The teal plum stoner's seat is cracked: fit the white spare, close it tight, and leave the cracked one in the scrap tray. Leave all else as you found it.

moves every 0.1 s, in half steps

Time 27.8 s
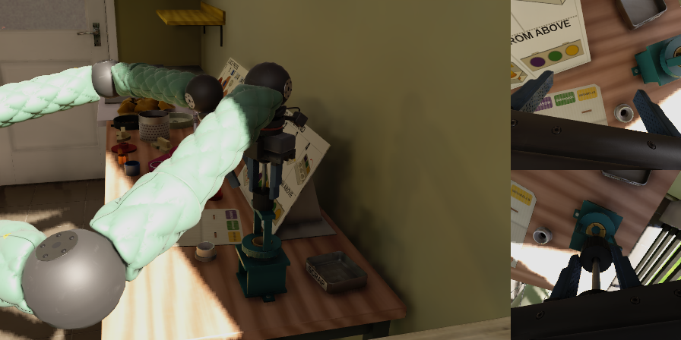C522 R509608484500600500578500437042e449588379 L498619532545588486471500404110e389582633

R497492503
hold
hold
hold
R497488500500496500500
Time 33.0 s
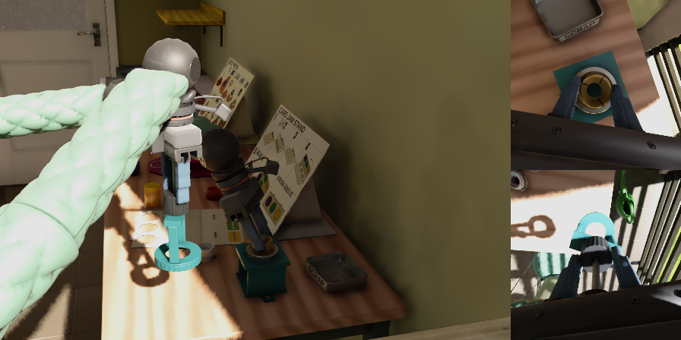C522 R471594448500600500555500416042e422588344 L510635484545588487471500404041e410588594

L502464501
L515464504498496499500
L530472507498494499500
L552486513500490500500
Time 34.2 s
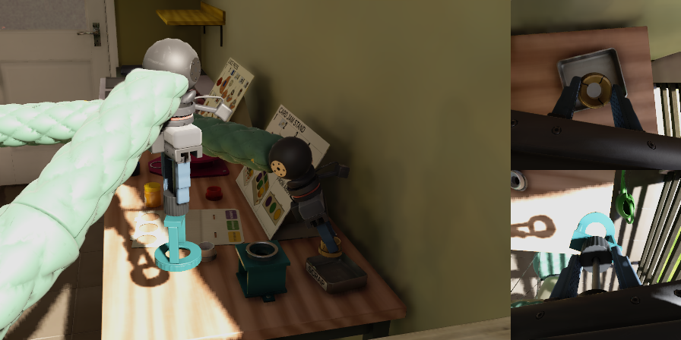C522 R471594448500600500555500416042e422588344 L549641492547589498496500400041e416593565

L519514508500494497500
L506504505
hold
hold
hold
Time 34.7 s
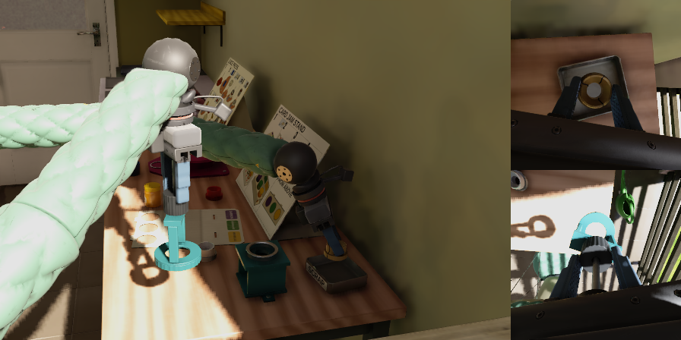C522 R471594448500600500555500416042e422588344 L551643493547588499497500400041e417595562

L498508499
L500520497
L500538497499502502500
L500544500
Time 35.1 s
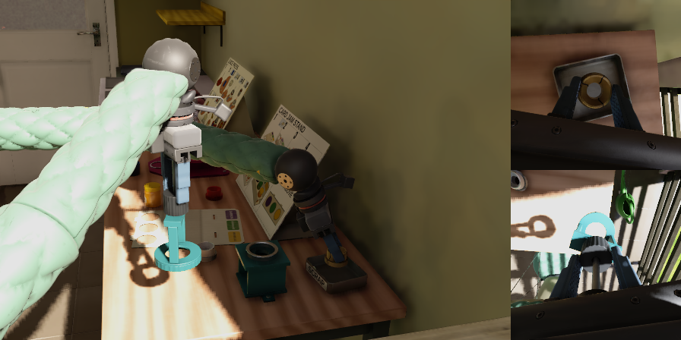C522 R471594448500600500555500416042e422588344 L551648492547588498497500400041e417598561

L497540500500500500500
R496494502 L496528499
L496516499
L496506502500500500514
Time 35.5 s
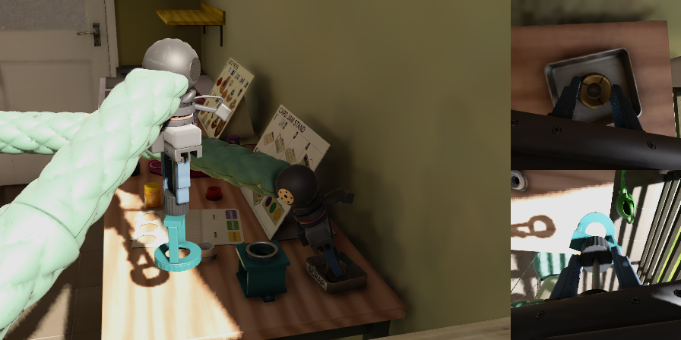C522 R471594448500600500555500416042e422588344 L552655492547588498497500400041e417602560

hold
hold
hold
hold
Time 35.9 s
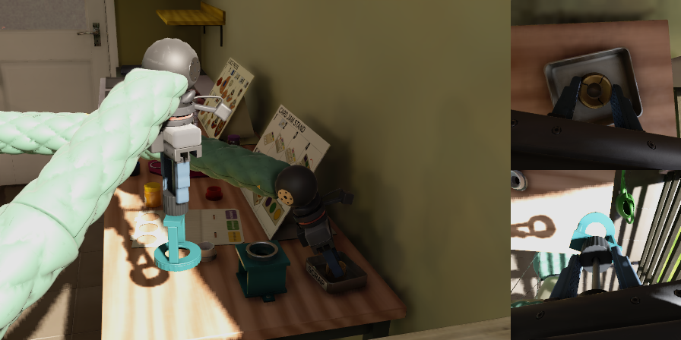C522 R471594448500600500555500416042e422588344 L552655492547588498497500400045e417602560

hold
hold
hold
hold
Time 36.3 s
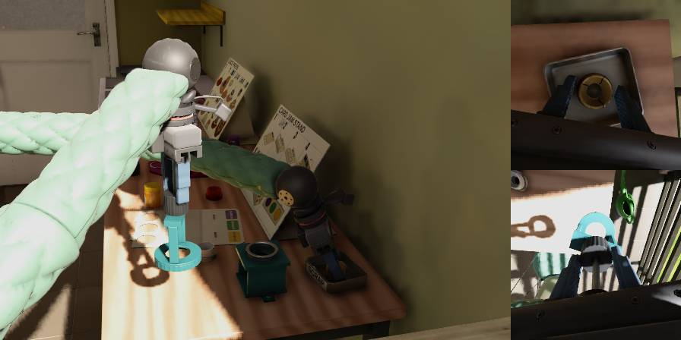C522 R471594448500600500555500416042e422588344 L552656492546589498497500400055e417602560

hold
hold
L497490500
L497482500
L496470502
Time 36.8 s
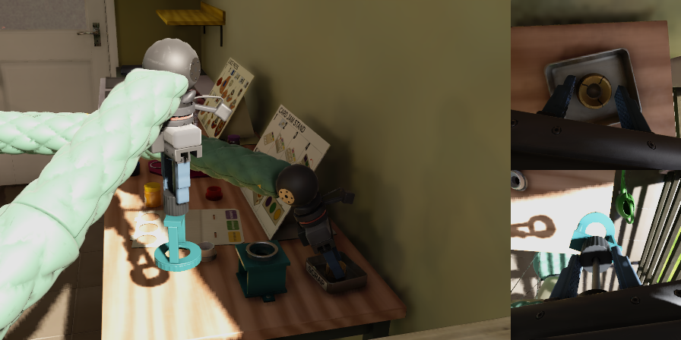C522 R471594448500600500555500416042e422588344 L552654492546589498497500400055e417601560

L492460504
L479450506
L464444509500502497503
L442444513500504497500
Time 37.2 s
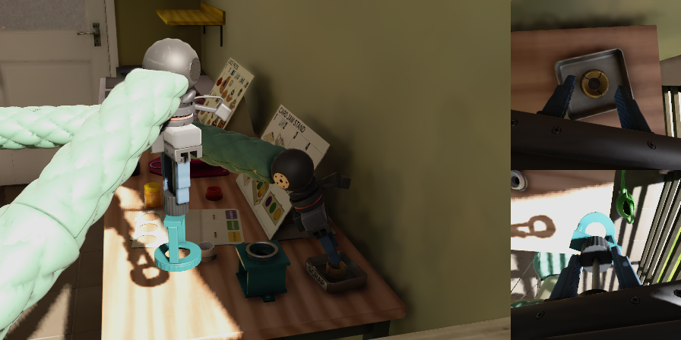C522 R471594448500600500555500416042e422588344 L548645493547588498496500400058e416596566

L421446520500506497503
L400452523500508497500
L390460525498508496503
L386472527498508496500
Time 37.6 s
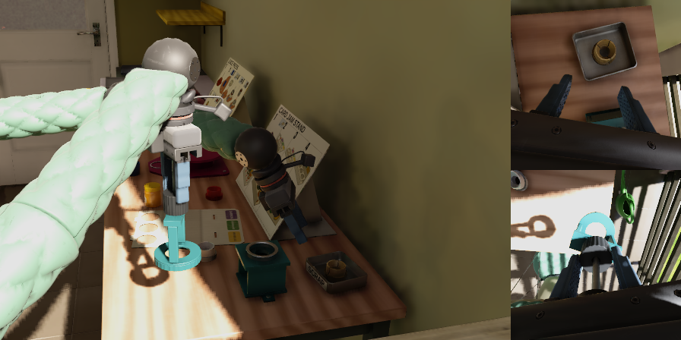C522 R471594448500600500555500416042e422588344 L529636497550586496491500400064e411588590

L385482528500508497503e467488592
L383494530500508497500e466490584
L381504533500508497503
L386516532498508499500
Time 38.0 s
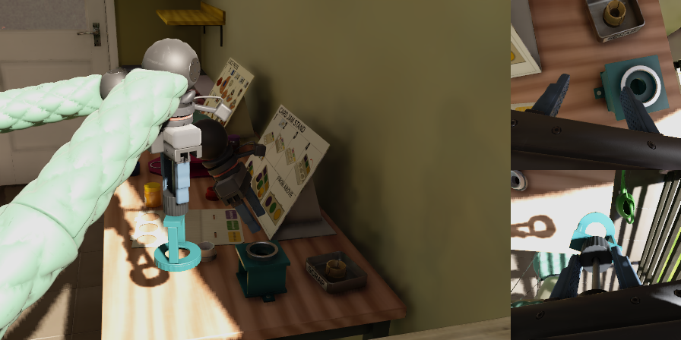C522 R471594448500600500555500416042e422589344 L504634504553585493486500401070e402584612

L389520529498508499500
L398524524500508497500
L411522519500506497503
L436516514498504499500
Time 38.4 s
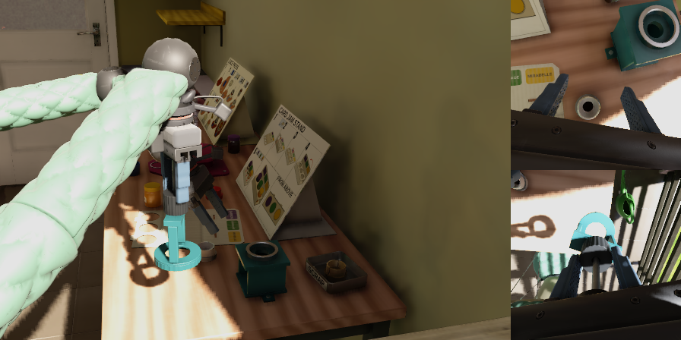C522 R471594448500600500555500416042e422589344 L483639509554583489481500402073e394586627

L461508509
L481504504
hold
hold
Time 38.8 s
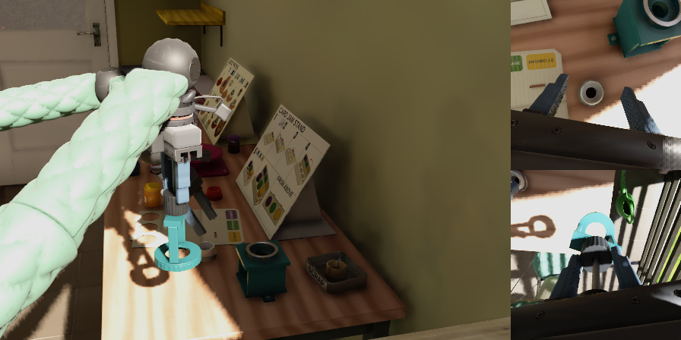C522 R471594448500600500555500416042e422589344 L478641510554583489480500402073e392587630

hold
L497508500e506506492
L496522499501500498494
L496540499
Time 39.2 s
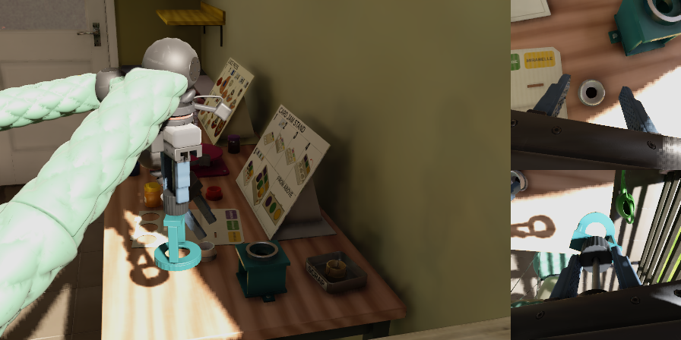C522 R471594448500600500555500416042e422588344 L478644510555583489480500402067e393587629

L496552499500502500491
L497548500
L497540500498500499500
L497526500
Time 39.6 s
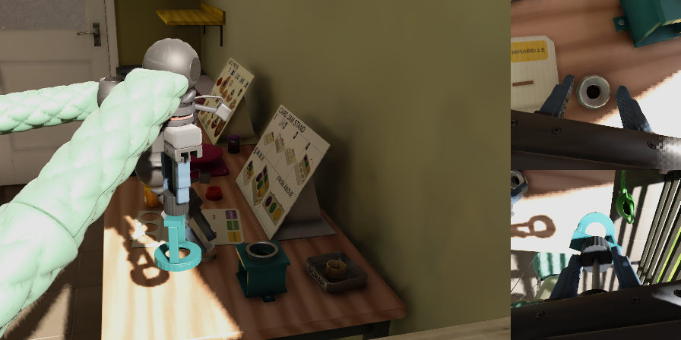C522 R471594448500600500555500416042e422588344 L478654510555583488479500402058e393594630

L497512500
L497502500
hold
L497496500500500500478
hold
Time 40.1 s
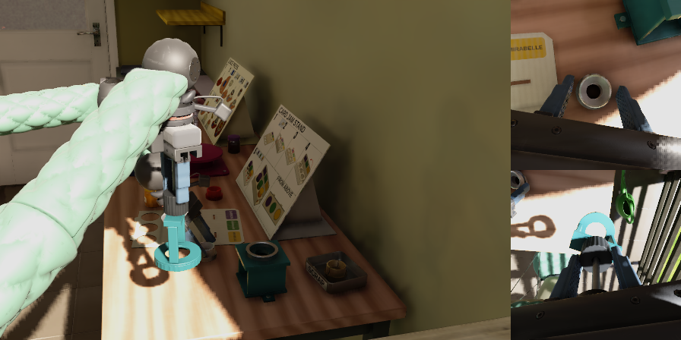C522 R471594448500600500555500416042e422588344 L478656510555583488479500402058e394596630

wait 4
L499498502500500500492
hold
hold
hold
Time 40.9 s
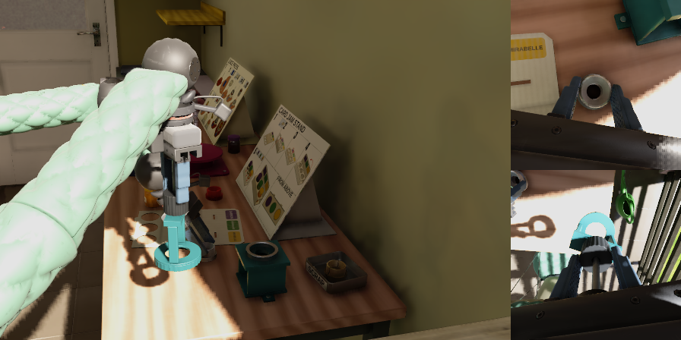C522 R471594448500600500555500416042e422588344 L478656510555583488479500402041e394596629

hold
L496492502
L497484500e505490491
L504468495e506486490
L512452489500502500500e511482481
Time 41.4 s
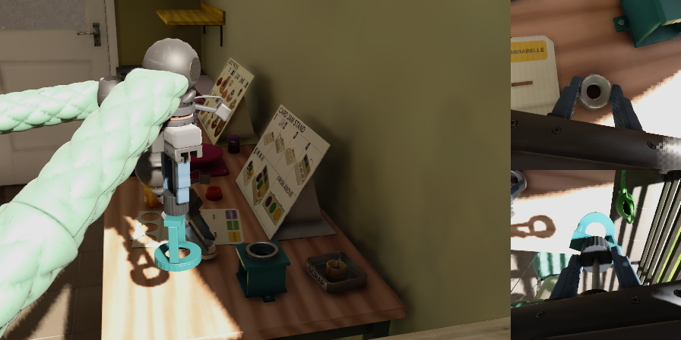C522 R471594448500600500555500416042e422588344 L479653510555583488479500402041e394593629

L525438477e517476470
L540426465500504500500e526472454
L553424456501506498500e533472439
L562426448500506497500
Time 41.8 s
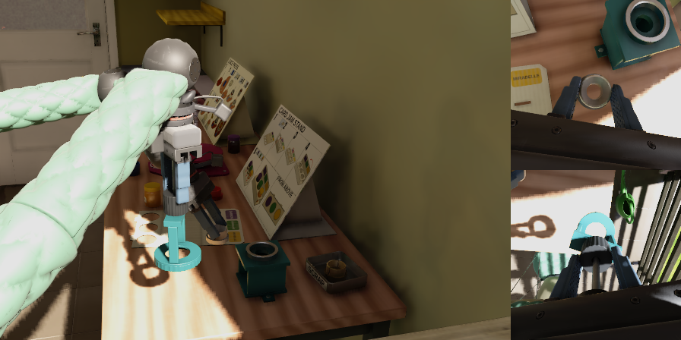C522 R471594448500600500555500416042e422588344 L487639502554583487476500403041e398586621

L570442442498506499500
L576456438498506499500
L572474440
L564486446500504497500
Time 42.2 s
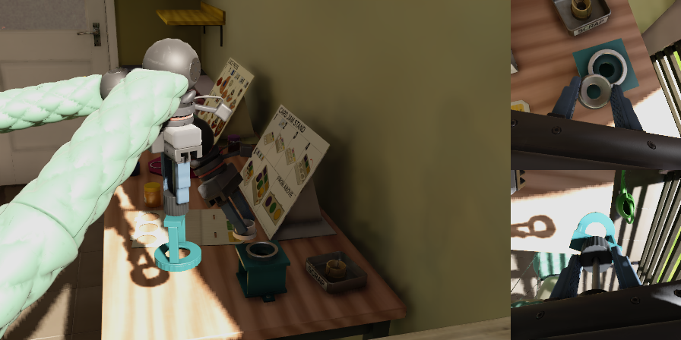C522 R471594448500600500555500416042e422588344 L503630490553583485473500404041e405584605

L545494462
L527496478
L509496492
hold
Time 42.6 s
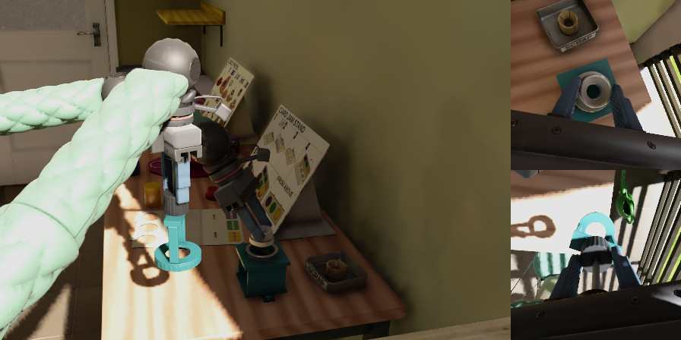C522 R471594448500600500555500416042e422588344 L510630484554583484471500404041e408585597

L499496502500502500500
hold
L497498500500500500500
hold
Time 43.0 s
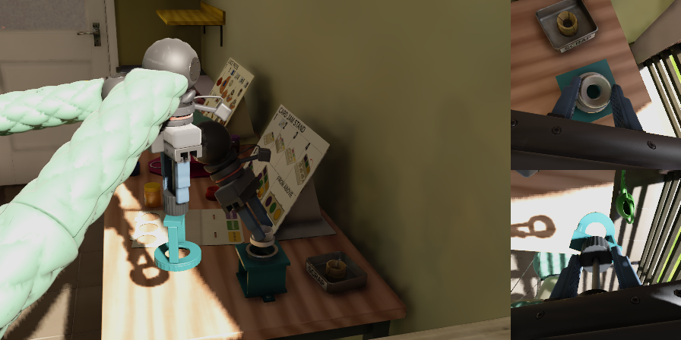C522 R471594448500600500555500416042e422588344 L510630483554583483471500404041e409585597

hold
L496502502
L497510503
L497518503500498500500
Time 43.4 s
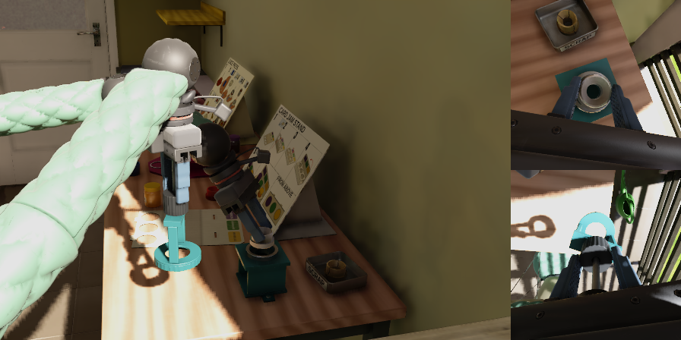C522 R471594448500600500555500416042e422588344 L510631484554583484471500404041e409586597

L497520500
L497518500
L497516500e506512487
L497510503e506508487
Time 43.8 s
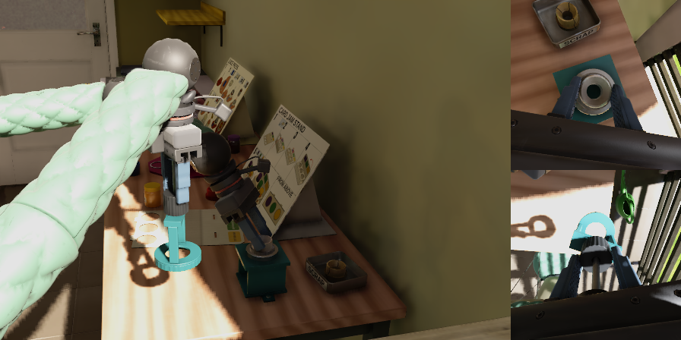C522 R471594448500600500555500416042e422588344 L510636484554583484472500404041e409587597

L497506500e505516491
Le505516491
hold
hold
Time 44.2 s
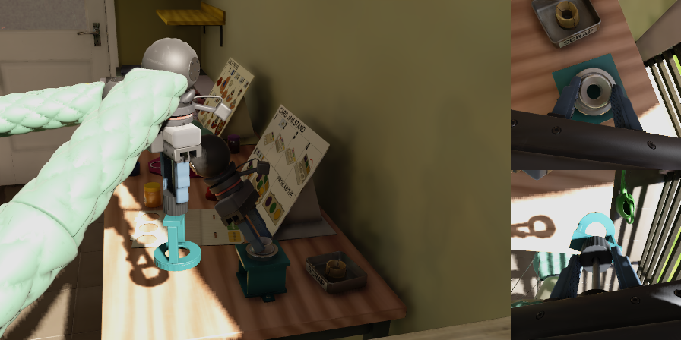C522 R471594448500600500555500416042e422588344 L510637484554583484472500404041e409587597

hold
L497502500500500500515
hold
hold
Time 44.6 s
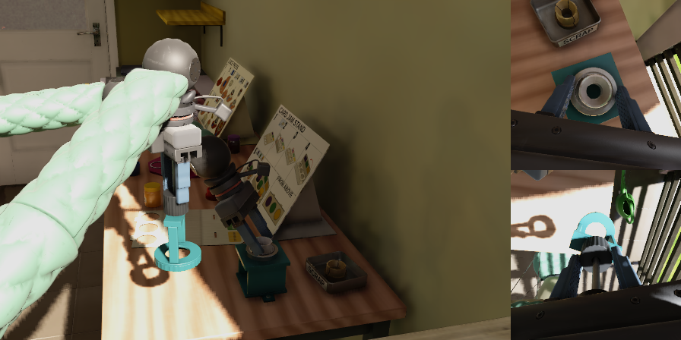C522 R471594448500600500555500416042e422588344 L510637483554583484471500404056e409588597

hold
hold
L497490503
L496484502
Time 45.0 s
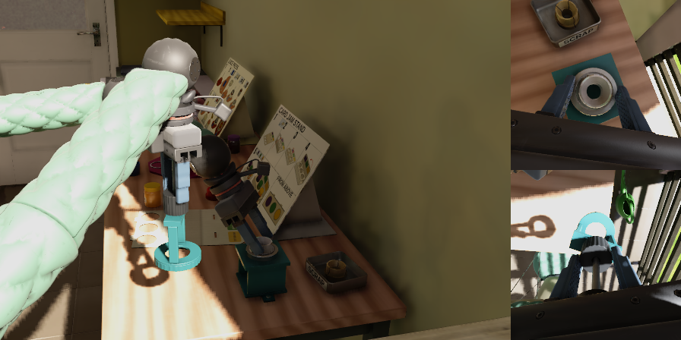C522 R471594448500600500555500416042e422588344 L510637484554583484472500404056e409587597

L492474504500500500503
L483466504500500500509
L465460510
R497494503 L446460515500500500516
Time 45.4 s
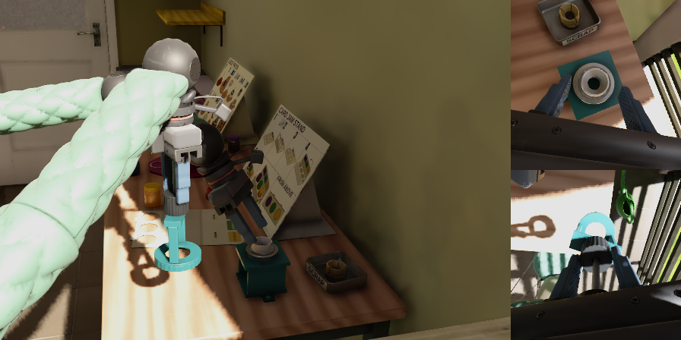C522 R471594448500600500555500416042e422588344 L505630485554583484472500404075e408584600

R504494508500498500500 L425464523
R514496517500496500500 L411468527500500500511
R530496533500492500500 L405472529
R544498547501488498500 L402476530499500502512
